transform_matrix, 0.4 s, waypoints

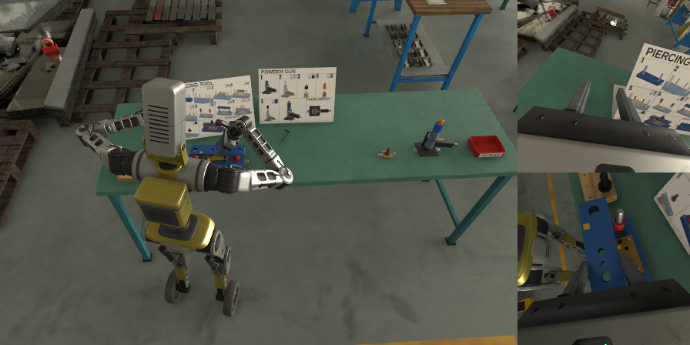R 342 -81 187, -12 59 -80, 98 20 0, 56. L 484 278 246, 78 32 -53, 38 -92 0, 48. Base. Camera -762 -533 1518, 60 14 -79, 22 -98 -1
right matrix: -0.159 0.980 -0.122 0.342 0.780 0.200 0.592 -0.081 0.605 -0.001 -0.796 0.187; gripper: 0.056
left matrix: 0.488 0.383 0.785 0.484 0.203 -0.924 0.325 0.278 0.849 0.001 -0.528 0.246; gripper: 0.048
base: 0.000 0.000 0.000

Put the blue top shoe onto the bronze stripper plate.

right matrix: -0.208 0.964 -0.167 0.338 0.760 0.267 0.593 -0.060 0.616 -0.004 -0.788 0.178; gripper: 0.046
left matrix: 0.487 0.383 0.785 0.483 0.203 -0.924 0.324 0.278 0.850 0.002 -0.528 0.247
